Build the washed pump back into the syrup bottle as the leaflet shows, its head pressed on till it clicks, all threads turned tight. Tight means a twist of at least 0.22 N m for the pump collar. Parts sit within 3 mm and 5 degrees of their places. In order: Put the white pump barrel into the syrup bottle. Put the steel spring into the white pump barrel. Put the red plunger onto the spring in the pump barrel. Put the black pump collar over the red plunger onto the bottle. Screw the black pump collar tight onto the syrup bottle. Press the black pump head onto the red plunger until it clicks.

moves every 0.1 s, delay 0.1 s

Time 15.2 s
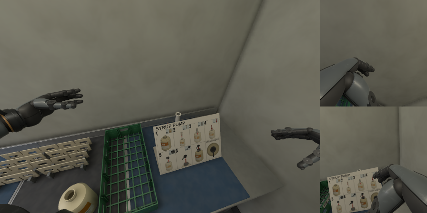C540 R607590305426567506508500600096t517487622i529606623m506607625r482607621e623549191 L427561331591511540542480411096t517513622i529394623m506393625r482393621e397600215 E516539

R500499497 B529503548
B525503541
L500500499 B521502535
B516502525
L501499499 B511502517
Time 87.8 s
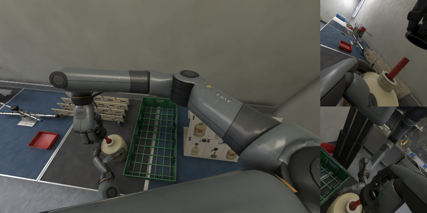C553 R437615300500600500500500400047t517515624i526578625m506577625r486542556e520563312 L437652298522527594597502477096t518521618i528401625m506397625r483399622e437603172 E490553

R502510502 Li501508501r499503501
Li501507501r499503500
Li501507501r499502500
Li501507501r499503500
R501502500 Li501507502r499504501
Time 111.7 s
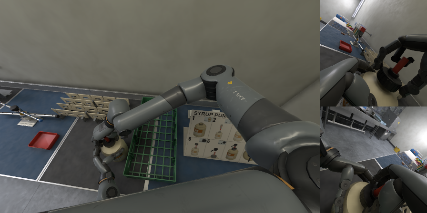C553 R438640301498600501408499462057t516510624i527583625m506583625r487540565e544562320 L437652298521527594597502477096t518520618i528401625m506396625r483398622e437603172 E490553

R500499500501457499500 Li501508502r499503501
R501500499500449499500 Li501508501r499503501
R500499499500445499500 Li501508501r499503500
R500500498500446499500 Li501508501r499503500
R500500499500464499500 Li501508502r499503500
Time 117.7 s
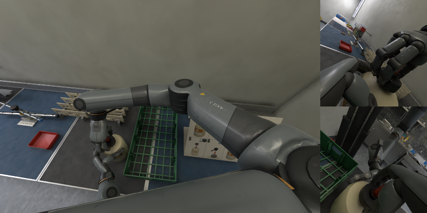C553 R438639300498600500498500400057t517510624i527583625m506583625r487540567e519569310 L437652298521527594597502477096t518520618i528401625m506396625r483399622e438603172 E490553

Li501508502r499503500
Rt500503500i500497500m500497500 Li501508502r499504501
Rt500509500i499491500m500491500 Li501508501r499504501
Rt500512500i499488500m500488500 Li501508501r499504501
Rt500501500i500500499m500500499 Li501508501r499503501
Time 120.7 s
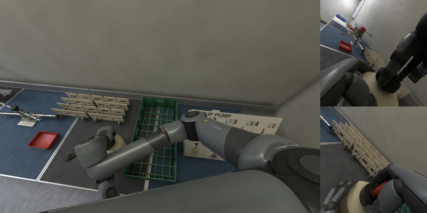C553 R438640300498600500481499598047t516515623i526579625m506577624r486543557e532596299 L437652298521527594597502477096t518520618i528401625m506396625r483399622e437603172 E490553

R499499500t501507500i500496500m500497500 Li501508502r499504501
R499500499500498500500t500499500i500501500m500501500 Li501508502r499504501
R499501500501479500500t500499500i500501500m500501500e515489515 Li501508502r499504501
R500501500501457500500t500499500i500502500m500502500 Li501508501r499503501
R501501501501446499500t500498500i500502500m500502500e538472530 Li501508501r499503500
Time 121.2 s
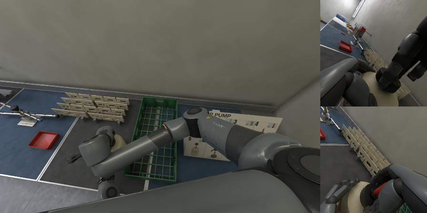C553 R437640301498600501461498592051t516512624i527580625m506579625r486543557e534595302 L437652298522527594597502477096t518520618i528401625m506396625r483399622e437603172 E490553

R502501501500443499500t500497500i500503500m500503500 Li501508501r499503500
R501500500500443500500t500497500e528461526 Li501508502r499503501
R500500500500444500500t500498500m500502500r500499502 Li501508502r499504501
R500500501500451500500t501500500r500499505 Li501508502r499504501
R500499501500460501500m500501500r500498506e492449515 Li501508501r499503501
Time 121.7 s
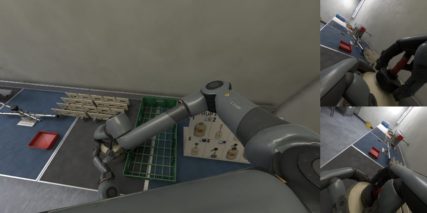C553 R437640300499600501401499515057t516509624i527583625m506582625r487542558e548576316 L437652298521527594597502477096t518520618i528401625m506396625r483399622e437603172 E490553

R501499501500464500500r500498506 Li501508501r499503501
R500499503500468500500r500499505e475454505 Li501508501r499503501
R499500503500472500500e480478500 Li501508502r499503500
R499500501500473500500r500500502e489503498 Li501507502r498502500
R500500500501472500500e496525496 Li501508502r499502500
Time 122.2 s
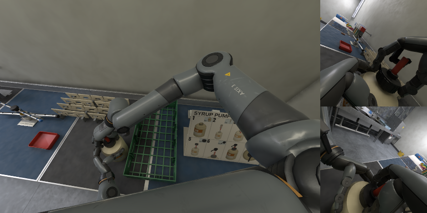C553 R438641301498600501410498456057t517510624i527583625m506583625r487540566e540554321 L437652298521527594597502477096t518520618i528401625m506396625r483399622e437603172 E490553

R501500500501466499500r500500501e492537492 Li501508501r499503501
R501500500501456499500 Li501508501r499504501
R500500499501448499500 Li501508501r499504501
R499500499501445499500 Li501508502r499503501
R499500499501454499500 Li501508502r499503501
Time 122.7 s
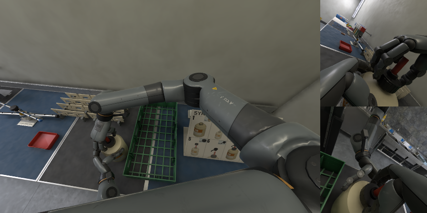C553 R438640300498600501466500406057t517510624i527583625m506583625r487540567e530567315 L437652298521527594597502477096t518520618i528401625m506396625r483399622e437603172 E490553

R500499500500475500500 Li501508502r499503500
R501500501 Li501508501r498502500
Li501508501r498502500
Li501508501r499503501
Li501508502r499504501
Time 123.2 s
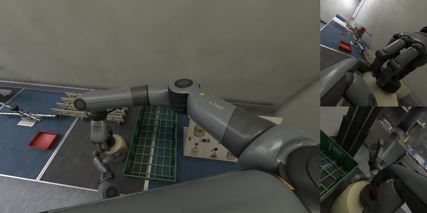C553 R438640300497600500498500400057t517510624i527583625m506583625r487540567e518569310 L437652298521527594597502477096t518520618i528401625m506396625r483399621e437603172 E490553

Rt500502500i500498500m500498500 Li501508502r499504501
Rt500508500i499492500m500492500 Li501508502r499503501
Rt500512500i499488500m500488500 Li501508501r499503500
Rt500503500i500497500m500496500 Li501508501r499503500
Rt501507499m500499499r500500499 Li501508501r499503500
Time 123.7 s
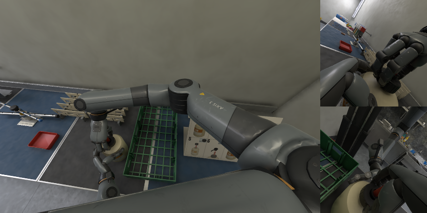C553 R438640300498600500498500400049t516512624i526578625m506577625r487540567e518569310 L437652298521527594597502477096t518520618i528401625m506396625r483399621e437603172 E490553

Rt501516498i500496499m500496498r500500497 Li501508502r499504501
R500500501500502500500t502522496i499491498m500492497 Li501507502r499504501
R500500500500521500500t501520497r500500497e520497511 Li501508502r499504501
R500500500500542500500t502522496i499488498m500488497r500500497 Li501508501r499504501
R501500500499544500500r500500497 Li501508501r499503501
R501499500498534501500r500500497e531493512 Li501508501r499503501
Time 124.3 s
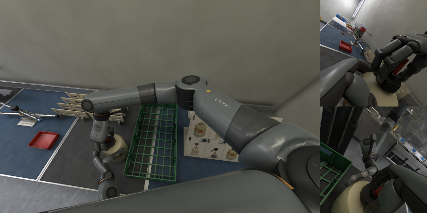C553 R438640301498600501468501405047t516515623i526579624m506578624r487540563e527568314 L437652298522527594597502477096t518520618i528401625m506396625r483399622e437603172 E490553

R499499500499530501500r500500497 Li501508502r499503501
R498499500500528500500 Li501508502r499503501
R499499500499528500500r500501498 Li501508502r499503500
R500499500499529501500 Li501508501r498503500
R501499500499529501500 Li501508501r498503500
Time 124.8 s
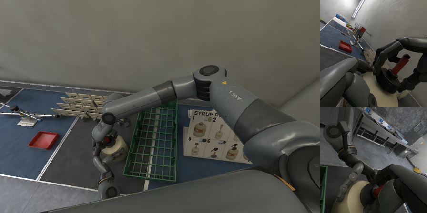C553 R438640301499600501421500438047t516515623i526578624m506578624r487540559e540562319 L437652298522527594597502477096t518520618i528401625m506396625r483399622e437603172 E490553

R500499500499528501500r500501499 Li501508501r499504501
R499499499499528500500 Li501508502r499504501
R499499499499528500500 Li501508502r499504501
R499499499499528501500 Li501508502r499503501
R500499500500529501500 Li501508501r499503501
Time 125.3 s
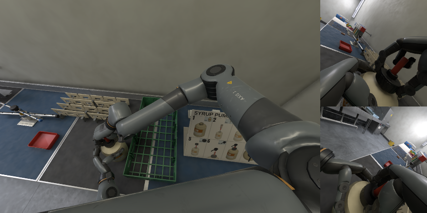C553 R438640300499600500401499486047t516515623i526578624m506578624r487542557e546565320 L437652298522527594597502477096t518520618i528401625m506396625r483399622e437603172 E490553

R500499500500529501500 Li501508501r499503501
R499499500500529501500 Li501508501r499503501
R499499500500529501500 Li501508502r498503500
R499499500500528501500 Li501508502r498503500
R499499500500528500500e489519488 Li501508502r498503500
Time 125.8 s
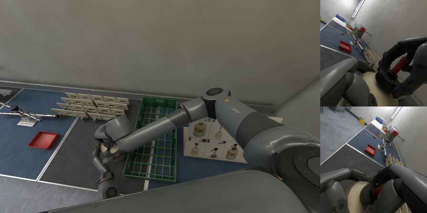C553 R438640300498600500407498538047t516515623i526578624m506578624r487542557e549583313 L437652298521527594597502477096t517520618i528401625m506396625r483399622e437603172 E490553

R499499500499529500500 Li501508502r499504501
R499499500500529500500 Li501508501r499504501
R500499500500529500500 Li501508501r499504501
R500498500500529500500t505522496r500501499e479513486 Li501508501r499503501
R500499500500528500500 Li501508502r499503501
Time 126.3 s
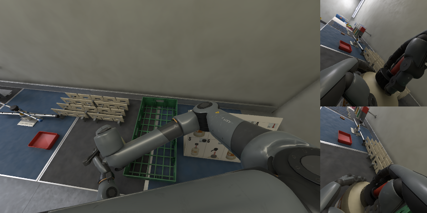C553 R438641300498600500438498579047t513515623i526577624m506578624r487542557e542593306 L437652298522527594597502477096t517520618i528401625m506396625r483399622e437603172 E490553

R500499500500522500500 Li501508502r499503501
R500498500500515499500t508523497 Li501508502r498502500
R501500500500494500500 L500500500500500500500i501508501r498502500
Li501508501r498502500
Li501508501m500511500r498503501
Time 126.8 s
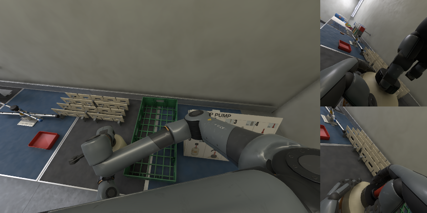C553 R438641300498600500460499592047t514515624i526577624m506578624r486543556e537596302 L437652298523527593597502476096t517520617i528401625m506396625r483399622e436603172 E490553

R500500500 Li501507502r498503501
Li501507502r498503501
R499500500501502500500 Li501508502r498503500
R500500500500504500500 Li501508502r498502500
R500500500500506500500 Li501508502r498502500
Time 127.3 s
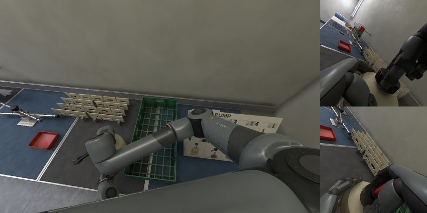C553 R438641300498600500457499590047t516514624i526577624m506578624r486543556e538596302 L437652298523527594597502476096t517520617i528401625m506396625r483399622e436603172 E490553

R500500500500507500500 Lt499492503i501508502r498503501
R500500500500507500500 Li501508502r498503501
R500500499500507501500t508523496 Li501508501r498503501
R500500500500500500500 L500500500500500500500i501508501r498502500
Li501508501r498502500
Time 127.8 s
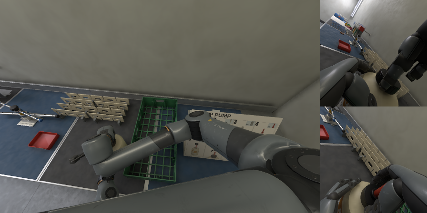C553 R438641300497600500466499594047t514515624i526577624m506579624r486543556e536598300 L437652298523527593597502475096t517521618i528401626m506397625r483399622e436603172 E490553

Li501507501r498502500
Li501507501r498503500
Li501507501r498503500
Rt507522496i499491499m500489498 Li501507502r498503501
Rt503510499i500496500m500495499 Li501507502r498503501
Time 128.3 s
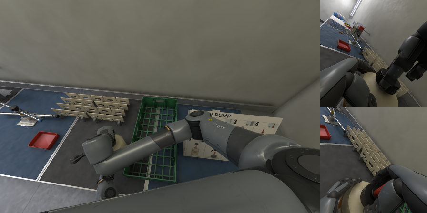C553 R438641301498600500463500593047t516515624i526577624m506578624r486543556e536597301 L437652298524527593597502474096t517521618i528402625m506396625r483400621e435603172 E490553

Rt500499500i500500499m500499500 Li501507502r498503501
Ri500501500m500501500 Li501508501r498502500
Rt500498500i500501500m500501500 Li501508501r498502500
Rt500498500i500502500m500502500 Li501508501r498502500
Rt500497500i500503500m500503500 Li501507501r498503501
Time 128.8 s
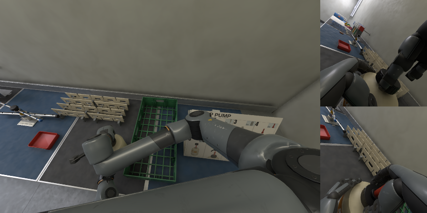C553 R438641300498600500464499593051t515512624i526579625m506581625r486543556e536597300 L437652298524527593597502475096t517521618i528402625m506396625r483399622e435603172 E490553

Rt501495500i501506500m500506500r500498504 Li501507502r498503501
Rt501496500m500505500r500497506 Li501507502r498503501
Rt501498500m500502500r500498508 Li501507501r498502500
Ri500501500 Li501508501r498502500
R500485500r500500504 Li501508501r498502500
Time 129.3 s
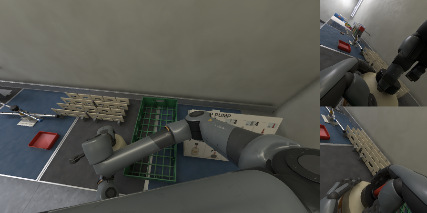C553 R438641300498600500464499593061t516508624i527585625m506586625r487540563e536597300 L437652298523527593597502475096t517520618i528402625m506396625r483399622e436603172 E490553

R500463500 Li501507501r498503501
R504449503r500500502e497487510 Li501507502r498503501
R509447509e502482515 Li501507502r498503501
R519455519e515476522 Li501507501r498502500
R530467528499499501500e530480521 Li501508501r498502500
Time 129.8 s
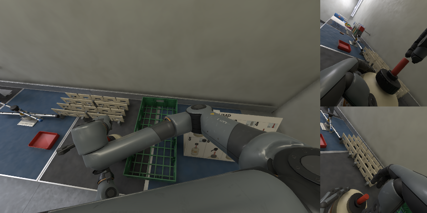C553 R440619303497600500464499593061t516508624i527585625m506586625r487540567e536593305 L437652298523527593597502475096t517520618i528401626m506396625r483399622e436603172 E490553

R537480536499498501500e544489515 Li501508501r498502500
R540491538499498501500e550495507 Li501507501r498503501
R541497539499498502500e553496501 Li501507501r498503501
R541500539499498502500e553495497 Li501507501r498503501
R542501538499498502500e550500490 Li501507502r498502500
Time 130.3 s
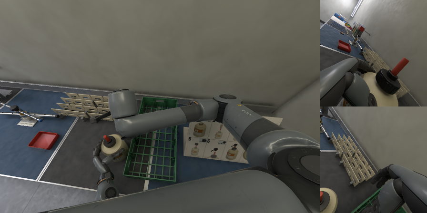C553 R460612322494600498461500592061t516508624i527585625m506586625r487540567e558586311 L437652298523527593597502475096t517520618i528402625m506396625r483399622e436603172 E490553

R545502537499497502500e550500486 Li501507502r498502500
R547504534499497502500 Li501507502r498502500
R548505530499498502500 Li501508501r498503501
R550506526499498501500 Li501508501r498503501
R551507523499498501500 Li501508501r498503501
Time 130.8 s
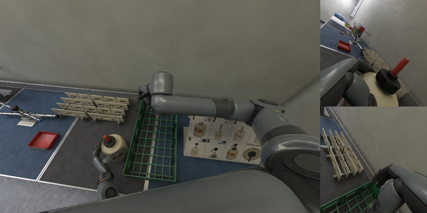C553 R485613341491599495456500590061t516508624i527585625m506586625r487540567e586584304 L437652298523527593597502475096t517520618i528401625m506396625r483399622e436603172 E490553

R552508520499498502500 Li501507501r498502500
R553510517499498502500e542478471 Li501507501r498502500
R554510516499498502500 Li501507502r498502500
R555510516499498502500 Li501507502r498503501
R554510515499498502500 Li501508502r498503501
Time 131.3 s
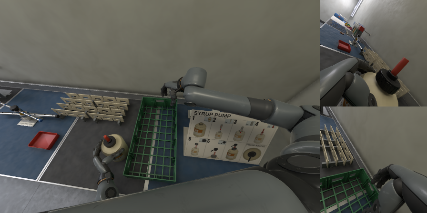C553 R513618351488599493452500588061t516508624i527585625m506586625r487540567e608574289 L437652298523527593597502475096t517520618i528401625m506396624r483399622e436603172 E490553

R554510515499498502500 Li501508501r498503501
R553510516498498502500 Li501508501r498502500
R554510516498497501500 Li501508501r498502500
R554510514499497501500 Li501507501r498502500
R555512511499498502500 Li501507502r498503501
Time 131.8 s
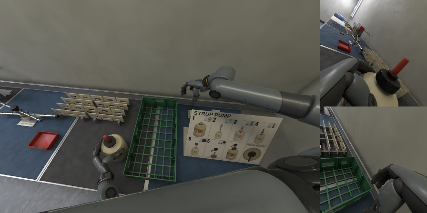C553 R542624360485598490448501585061t516508624i527585625m506586625r487540567e619560278 L437652298523527593597502475096t517520618i528401625m506396624r483399622e436603172 E490553

R555513508499498502500 Li501507502r498503501
R555513507499498502500 Li501508502r498503501
R555514504499498502500 Li501508501r498502500
R555515501499497501500 Li501508501r498502500
R555516499498497501500 Li501508501r498502500
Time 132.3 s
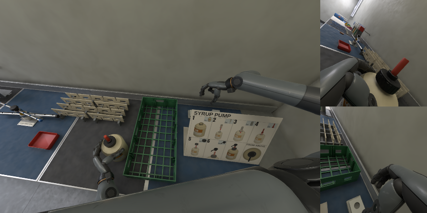C553 R571631364481597488445500584061t516508624i527585625m506586625r487540567e622552272 L437652298523527593597502475096t517520618i528401625m506396624r483399622e436603172 E490553

R554516497498497502500 Li501507501r498503501
R554517496499497502500 Li501507501r498503501
R554517497499498501500e498516503 Li501507502r498503501
R552521498499498501500 Li501507502r498502500
R548527498499498501500 Li501508502r498502500
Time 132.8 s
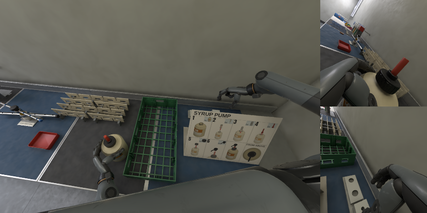C553 R600640363478596485441500581061t516508624i527585625m506586625r487540567e622559270 L437652298523527593597502475096t517520618i528401625m506396624r483399622e436603172 E490553

R536537497 Li501508501r498502500
R522545498 Li501508501r498503500
R509537499 Li501507501r498503501
R503517500 Li501507501r498503501
R501503500 Li501507501r498503501
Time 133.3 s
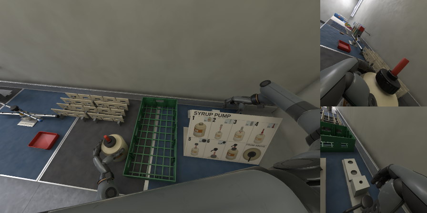C553 R614659362477596484440500580061t516508624i527585625m506586625r487540567e616575276 L437652298523527593597502475096t517520618i528401625m506396624r483399622e435603172 E490553

Li501507501r498503500
Li501507502r498502500
Li501507502r498502500
Li501508502r498503501
R500499500 Li501508501r498503501
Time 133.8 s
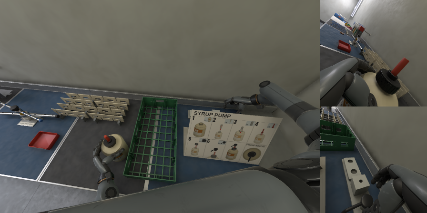C553 R614659362478596484440500580061t516508624i527585625m506586625r487540567e616575276 L437652298523527593597502475096t517520618i528401625m506396624r483399621e436603172 E490553

Li501508501r498503501
Li501507501r498503500
Li501507501r498502500
Li501507502r498502500
R500501501t500503500i500496500m500497500 Li501507502r498503501
R499506502t500508500i499495500m500495500 Li501508502r498503501
